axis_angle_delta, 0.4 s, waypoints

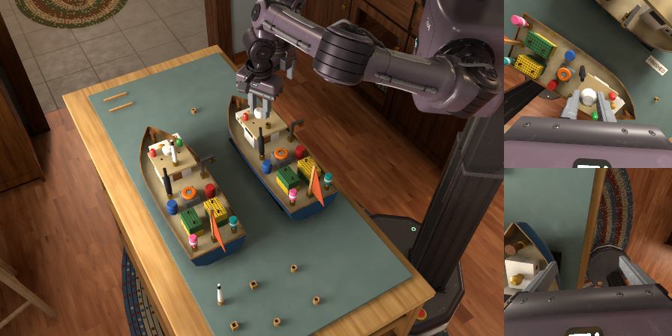R 501 -148 132, 0 0 -100, -60 -80 0, 110. L 520 98 233, -1 0 -100, 92 -38 -1, 29. Base. Camera 382 1089 1135, 11 -66 -75, -99 -15 -1

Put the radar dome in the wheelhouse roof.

right position: 0.0 -0.1 0.0; rotation: 0.98 -0.18 0.05 0.1
left position: 0.9 -6.4 -2.9; rotation: -0.63 -0.77 -0.14 0.3; gripper: 2.1
base: 0.0 0.0 0.0
